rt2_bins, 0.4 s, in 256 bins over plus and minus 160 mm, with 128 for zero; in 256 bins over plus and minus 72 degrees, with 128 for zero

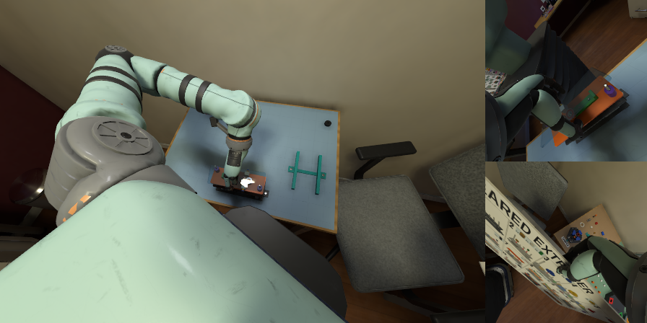R 253 -518 422, -29 41 -87, 50 -71 -50, 0, tips 13 33 103, 18 42 105, 4 43 104. L 220 214 121, 4 3 -100, 90 44 5, 41, tips 13 -4 98, 13 -78 101, 5 -36 62. Base. Head 39 58. Camera 106 42 609, 30 33 -89, 63 -77 -8

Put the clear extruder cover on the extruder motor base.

0 128 128 128 128 128 128 255 128 128 128 128 128 128 128 128 128 126 125 130 134 117 130 110 127 129 129 128 128 128 128 128 128 128 128 128 128 128
